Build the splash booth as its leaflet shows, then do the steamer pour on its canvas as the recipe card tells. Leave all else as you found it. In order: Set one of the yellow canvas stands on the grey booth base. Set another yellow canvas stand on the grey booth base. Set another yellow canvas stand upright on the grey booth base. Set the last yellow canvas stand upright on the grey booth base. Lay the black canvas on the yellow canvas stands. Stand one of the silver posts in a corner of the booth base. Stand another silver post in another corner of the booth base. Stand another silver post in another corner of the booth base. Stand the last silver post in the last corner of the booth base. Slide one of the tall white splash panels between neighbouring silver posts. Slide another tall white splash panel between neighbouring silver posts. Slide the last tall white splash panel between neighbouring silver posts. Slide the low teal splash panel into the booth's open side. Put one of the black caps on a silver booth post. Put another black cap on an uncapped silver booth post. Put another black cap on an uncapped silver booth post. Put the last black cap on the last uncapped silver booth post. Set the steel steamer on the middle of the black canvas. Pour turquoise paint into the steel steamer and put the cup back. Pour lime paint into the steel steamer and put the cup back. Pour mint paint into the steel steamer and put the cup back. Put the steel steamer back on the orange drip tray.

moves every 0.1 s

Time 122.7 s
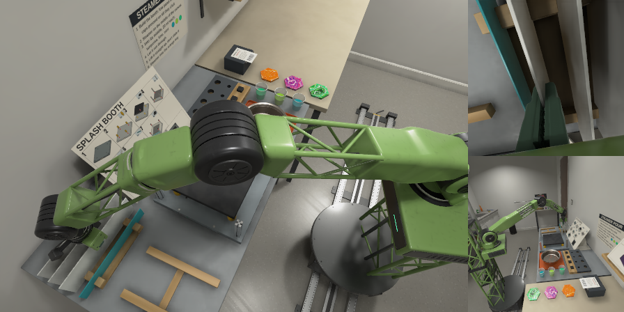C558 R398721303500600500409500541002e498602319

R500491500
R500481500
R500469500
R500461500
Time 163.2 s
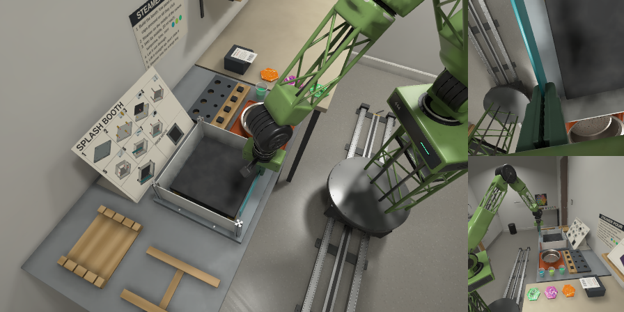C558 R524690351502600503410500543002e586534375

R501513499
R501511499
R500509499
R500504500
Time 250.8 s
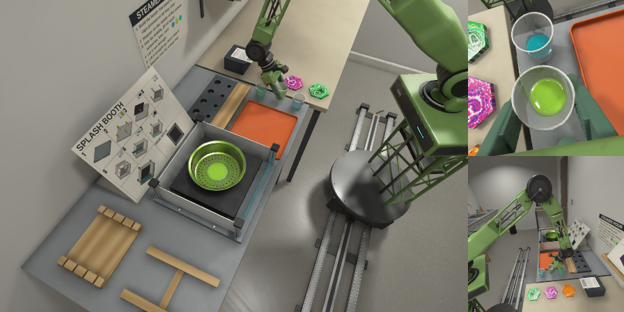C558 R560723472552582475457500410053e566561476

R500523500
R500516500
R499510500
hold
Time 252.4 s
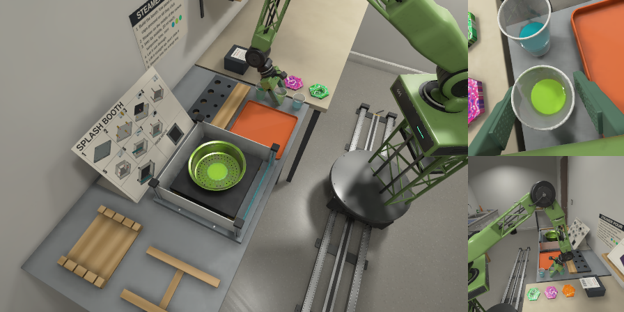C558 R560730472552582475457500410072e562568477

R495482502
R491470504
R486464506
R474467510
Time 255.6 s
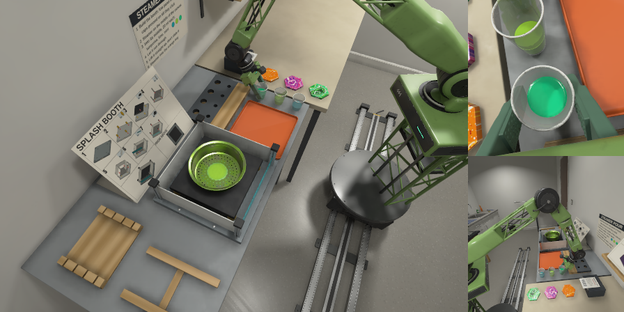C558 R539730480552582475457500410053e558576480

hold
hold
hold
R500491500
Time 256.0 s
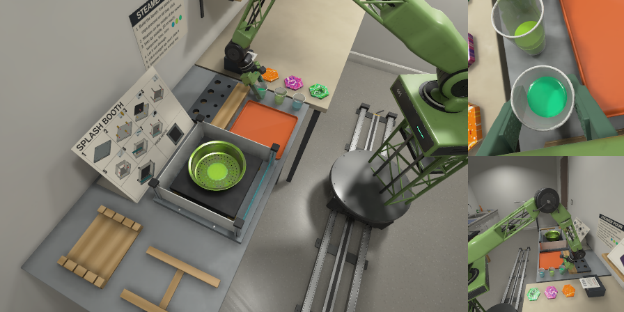C558 R539730479552582475457500410053e558576480

R500481500
R500469500
R499462499
R496459492500500500500
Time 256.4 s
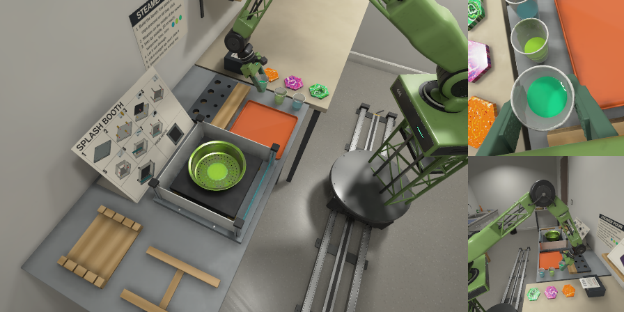C558 R538718479551582475457500410053e563567478

R493461484501500501500
R487465473501500502500
R484468466501500503500
R482470462502500504500
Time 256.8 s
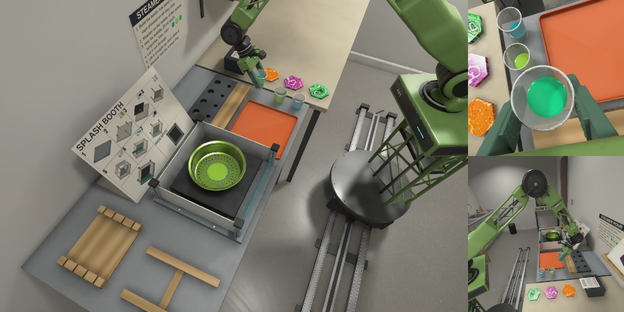C558 R532701467548585477457500410053e568555468

R481471461502500504500
R480474460501500504500
R479478458501500504500
R479482456502500505500
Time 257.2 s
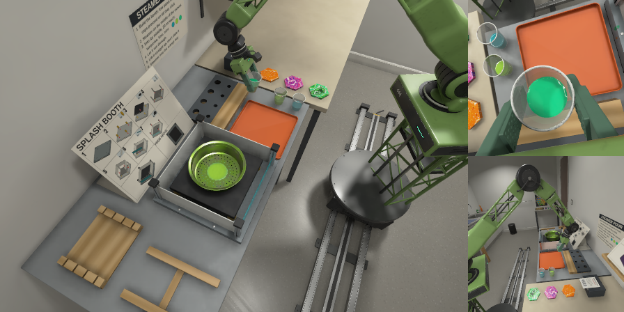C558 R524690450543588480457500410053e571548455

R479484455502500505500
R478488455502500505500
R478492454502500505500
R477495453502500505500
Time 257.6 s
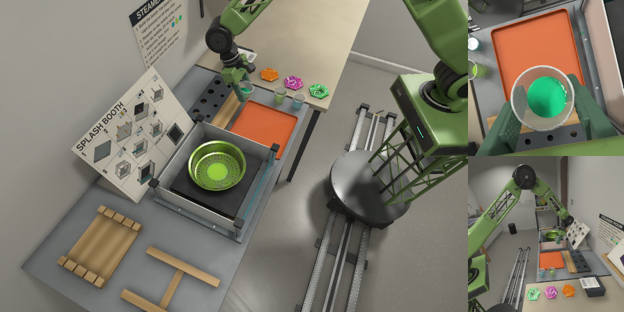C558 R515686433537591483457500409053e572546441

R477497453502500505500
R477499453502501505500
R478500453502501505500
R477500453502500505500
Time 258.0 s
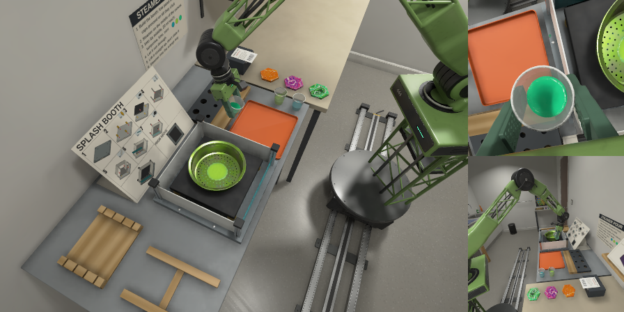C558 R504685410530594486457501410053e571548427

R477502453502500505500
R477502453501500506500
R477503453501500506500
R477506454502500505500
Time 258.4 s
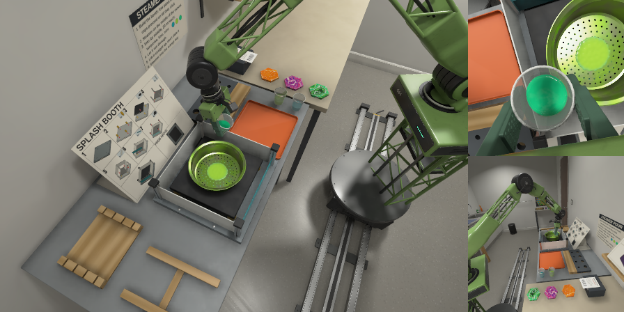C558 R494686390523597489457500410053e569552414

R477508454502500505500
R479511457502500505500
R482513461502500504500
R486512471501500503500
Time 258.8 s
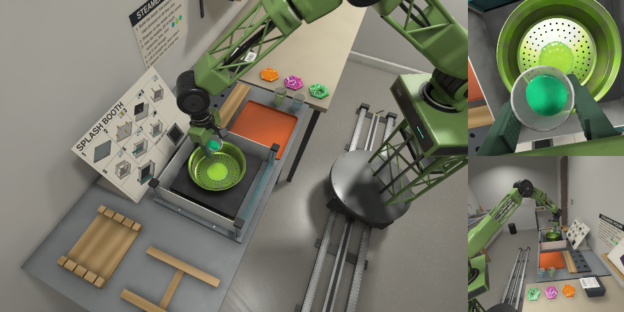C558 R485691372518598492457501410053e565560402

R491510482500500503500
R496505492500500502500
hold
hold
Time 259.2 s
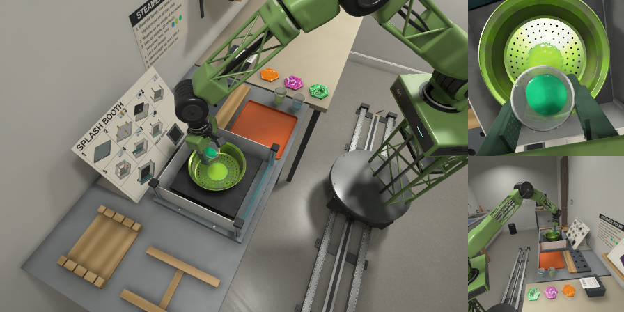C558 R483693369516599493457500410053e564563398

hold
hold
hold
hold
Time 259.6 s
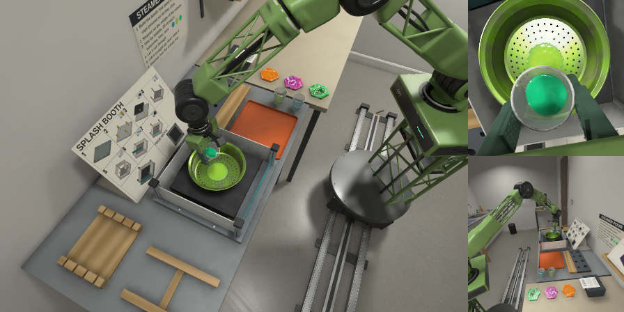C558 R484693369516599493457500410053e564563398

hold
R499501501501500503500
R498502501503500506500
R497503501505500510500
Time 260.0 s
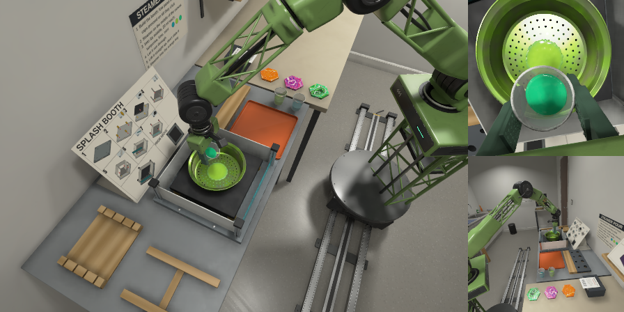C558 R483694369510599495457500410053e565562398

R496505502507500514500
R496506502508500517500
R496505502508500517500
R496505502508500517500
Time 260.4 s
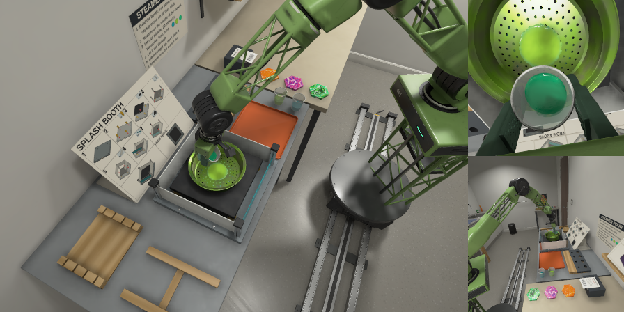C558 R481697370487599507457500410053e570557393

R496503502508500517500
R497500501507500516500
R498499501506500514500
R499499501506500512500
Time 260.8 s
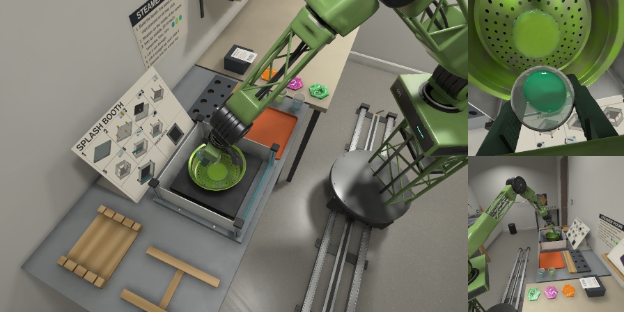C558 R480697371466593516457500410053e574554389

R499498501506500512500
R499497500506500512500
R500496500505500510500
R499496500504500508500
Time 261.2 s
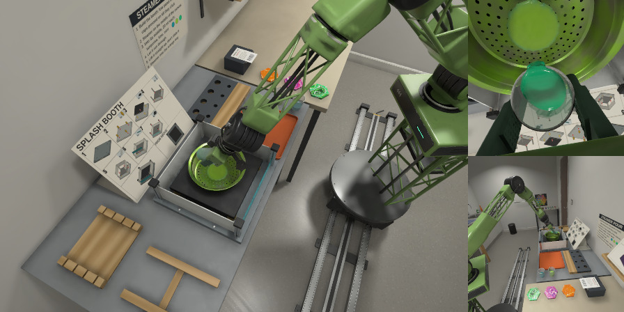C558 R480696371452585523457500410053e577552384

R499497500502500506500
hold
hold
hold
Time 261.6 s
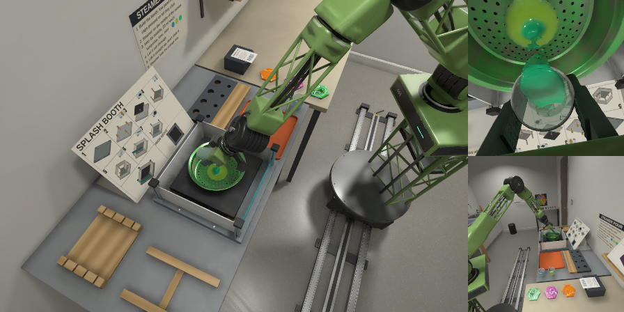C558 R479695371449583524457500410053e578552383

hold
hold
hold
hold
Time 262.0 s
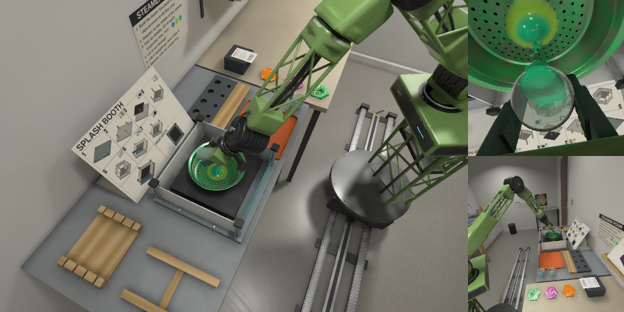C558 R479695371449583524457500410053e578552383

hold
hold
hold
hold
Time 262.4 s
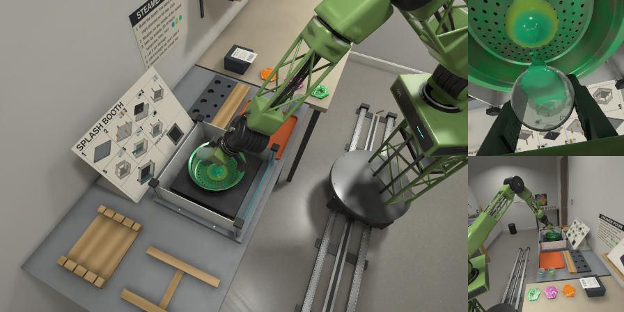C558 R479695371449583524457500410053e578552383

hold
hold
hold
hold
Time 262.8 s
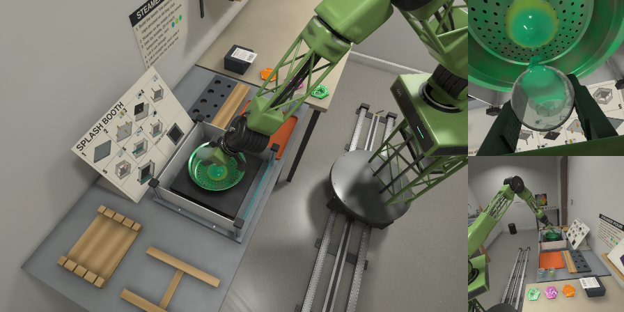C558 R479695371449583524457500410053e578552383

hold
hold
hold
hold
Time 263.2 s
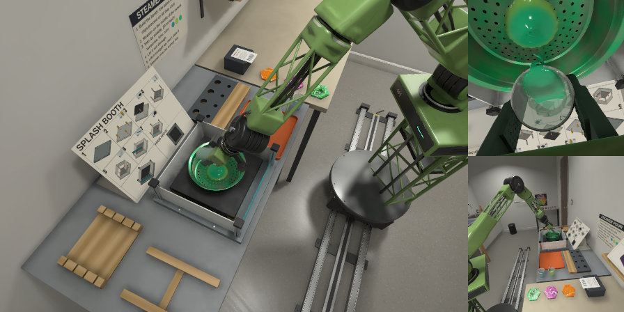C558 R479695371449583524457500410053e578552383

R500500500500500499500
R500501500499500497500
R500503501497500494500
R501503500496500491500
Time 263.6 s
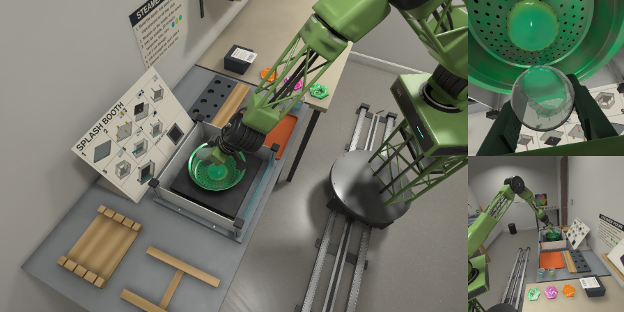C558 R479696371454586522457500410053e577552384

R501503500495500489500
R501503500495500488500
R501502500494500488500
R502501499494500488500
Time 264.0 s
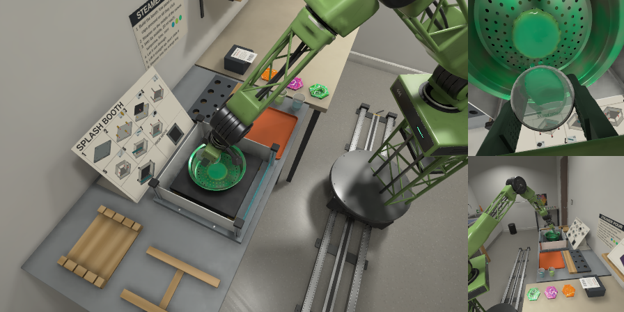C558 R480697371470594515457500410053e574554388

R503499499494500486500
R503498498493500484500
R503497498492500483500
R504495498492500484500
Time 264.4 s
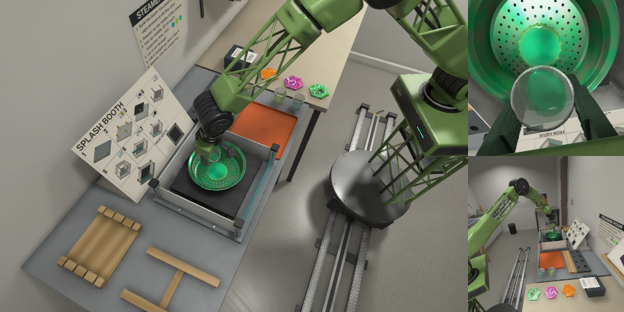C558 R481696370489599506457501410053e570557393

R504494498492500484500
R505493497492500483500
R505495498492500483500
R505496499492500483500
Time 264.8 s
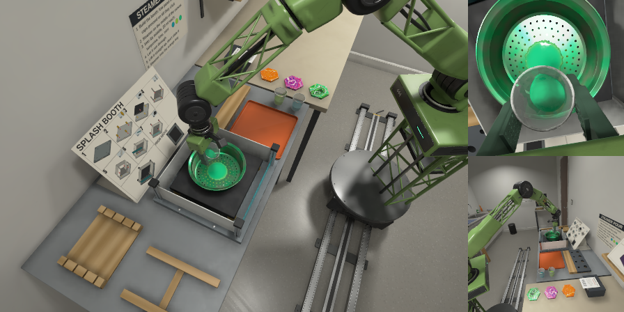C558 R483693369515599493457500410053e565562398

R506495498493500484500
R505496498494500485500
R504497499495500489500
R503498499496500492500
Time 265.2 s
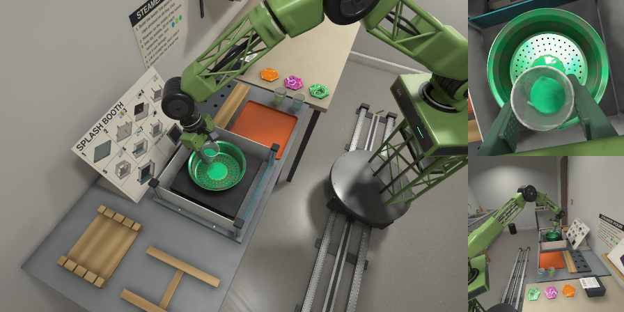C558 R485692368533593484458500409053e559570401

hold
hold
hold
hold
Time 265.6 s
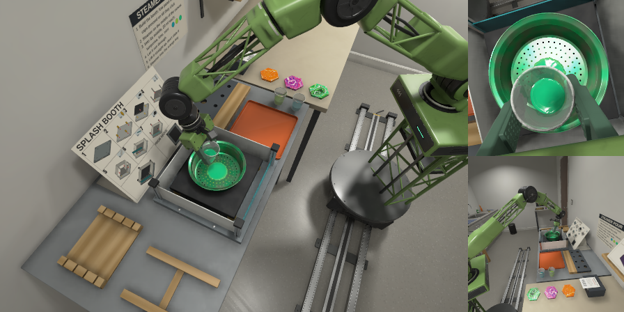C558 R486691368535592483457500410053e558571401

hold
hold
hold
hold
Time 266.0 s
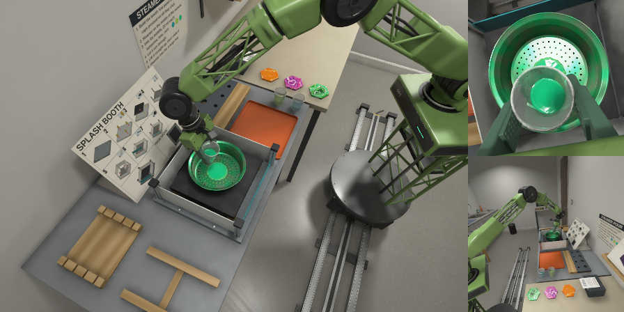C558 R486691368535592483457500410053e558571401

R504497509500500499500
R509495519
R514493532499500499500
R519492541499500498500
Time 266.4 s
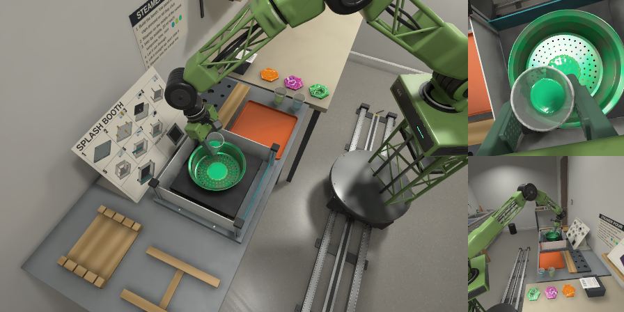C558 R490690378536592482457500410053e560567406

R522494547499500497500
R523495550499500497500
R523497550499500497500
R523497551499500497500
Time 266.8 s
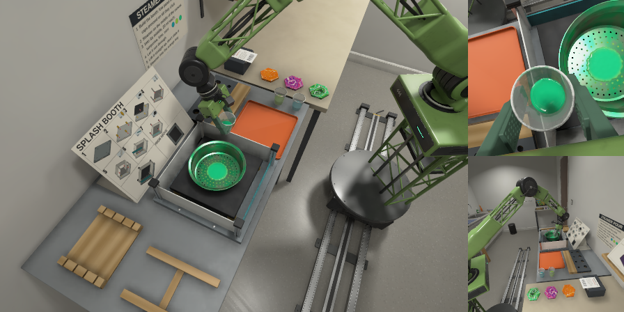C558 R500688399540590480457499410053e563558419

R523498551500500497500
R523499551500500497500
R523499550499500497500
R523500550499500497500
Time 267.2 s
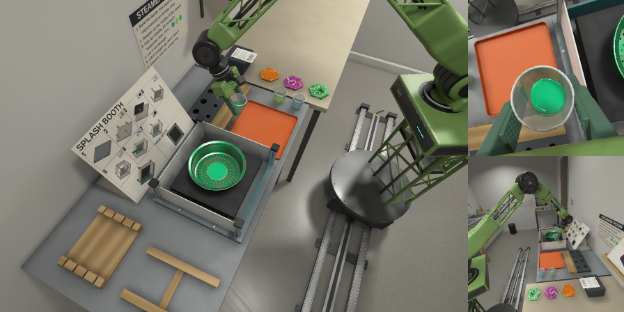C558 R510687420543588479457500410053e567553433

R523502550499500497500
R523504550
R523508550499499498500
R523510549499499497500
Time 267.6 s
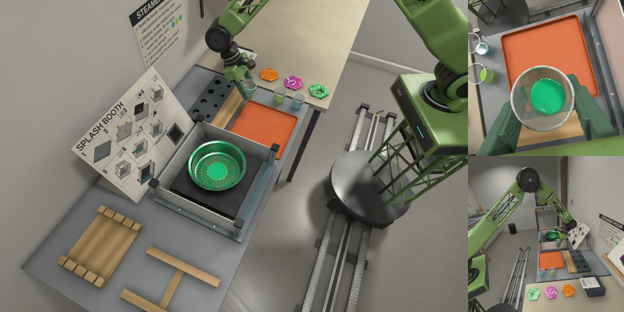C558 R521690441546586478457499410053e569550447

R522514548499500497500
R522518547500500497500
R521522546500500498500
R520526544499500498500
